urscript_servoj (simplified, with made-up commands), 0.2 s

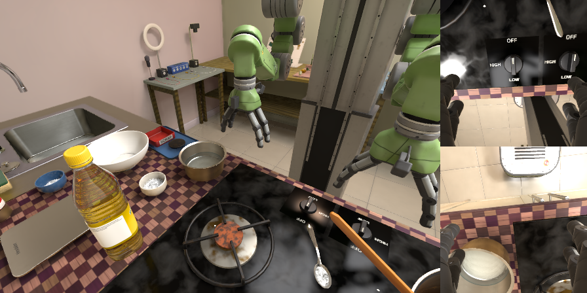R joints -13 -50 90 78 106 164 29, 372 -129 112, -1 0 -100, 0 100 0, 126, tips 18 -74 147, 18 74 147, -18 74 147, -18 -74 147. L joints 8 -47 94 70 111 158 -166, 397 241 112, -1 0 -100, 0 -100 0, 126, tips 18 74 147, 18 -74 147, -18 -74 147, -18 74 147. Torso joints 798. Base. Camera 823 215 444, -58 -59 -56, -69 73 -5
right: servoj([-0.2314, -0.8765, 1.5782, 1.3586, 1.8458, 2.8615, 0.5066])
right: rq_move(0)
right: set_thumb([0.018, -0.074, 0.147])
right: set_index([0.018, 0.074, 0.147])
right: set_middle([-0.018, 0.074, 0.147])
right: set_ring([-0.018, -0.074, 0.147])
left: servoj([0.1350, -0.8202, 1.6334, 1.2171, 1.9450, 2.7538, -2.9025])
left: rq_move(0)
left: set_thumb([0.018, 0.074, 0.147])
left: set_index([0.018, -0.074, 0.147])
left: set_middle([-0.018, -0.074, 0.147])
left: set_ring([-0.018, 0.074, 0.147])
set_torso([0.798])
set_base([0.000, 0.000, 0.0000])

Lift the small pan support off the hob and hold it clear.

right: servoj([-0.2311, -0.9024, 1.5799, 1.3875, 1.8460, 2.8614, 0.5062])
left: servoj([0.1328, -0.8489, 1.6412, 1.2433, 1.9424, 2.7559, -2.9024])
set_base([0.025, 0.010, 0.0116])
